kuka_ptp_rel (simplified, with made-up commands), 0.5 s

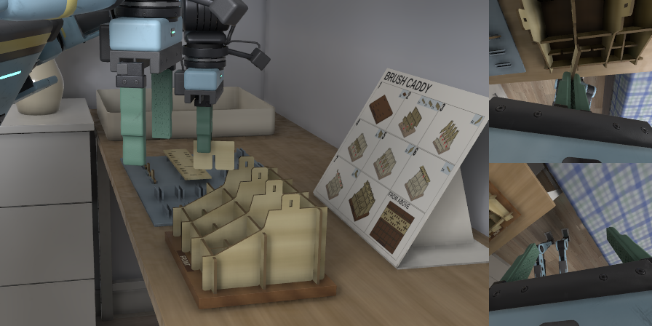R joints 146 54 -89 107 -70 105 -124, 462 -276 1041, -1 1 -100, 1 -100 -1, 110. L joints 148 32 -106 112 110 -82 77, 453 122 949, 0 2 -100, 4 -100 -2, 3. Torso joints 338. Base. Camera 637 -994 1200, -10 96 -24, 99 11 2

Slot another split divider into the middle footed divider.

R: PTP_REL {A1 -0.19, A2 0.05, A3 -0.10, A4 0.10, A5 -0.11, A6 -0.16, A7 0.00}
L: PTP_REL {A1 -2.58, A2 -9.19, A3 -2.60, A4 -6.20, A5 -0.77, A6 4.61, A7 18.38}
L: GRIP(0.0)
SET_torso({t1 1.5})
